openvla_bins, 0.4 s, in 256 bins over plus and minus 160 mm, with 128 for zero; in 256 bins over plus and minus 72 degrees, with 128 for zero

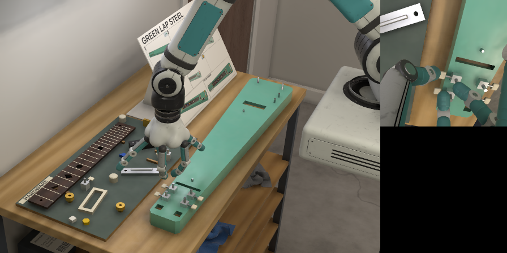R -57 102 1474, -4 84 54, 41 51 -76, 25, tips 0 -20 146, 110 -36 132, 12 17 147, -12 17 147, -107 -35 134. Base. Camera 976, 4 -84 -54

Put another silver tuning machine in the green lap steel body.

127 85 195 130 118 119 41 128 128 128 129 128 127 128 128 128 128 128 128 127 127 128 128 128 128
